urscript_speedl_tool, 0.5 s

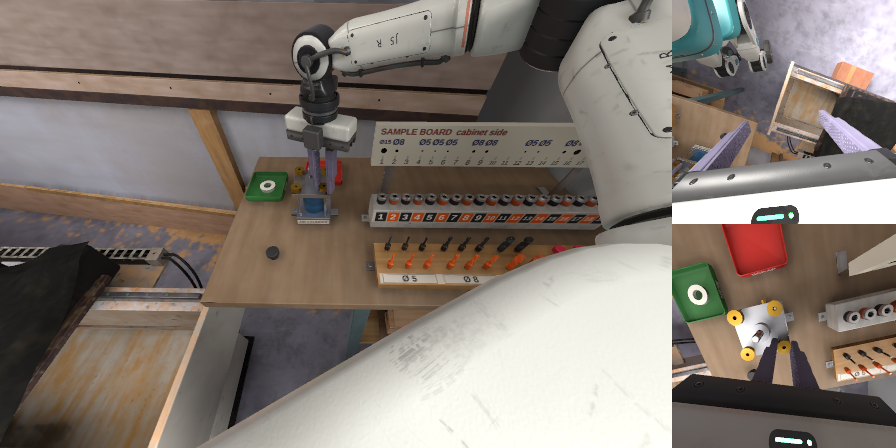R -29 353 415, 0 100 0, 93 0 -38, 23. L -384 144 9, 0 100 0, -89 0 -45, 128. Base. Head -26 50. Camera 488, 0 77 64, 100 0 0

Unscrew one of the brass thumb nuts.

speedl(in_tool([0.000, 0.000, -0.002, -0.01, 0.00, -2.02]), a=5) # right
rq_move(254) # right
speedl(in_tool([0.000, 0.000, 0.000, 0.00, 0.00, 0.00]), a=5) # left
rq_move(0) # left
set_base([0.000, 0.000, 0.000])
set_head([0.00, 0.00])
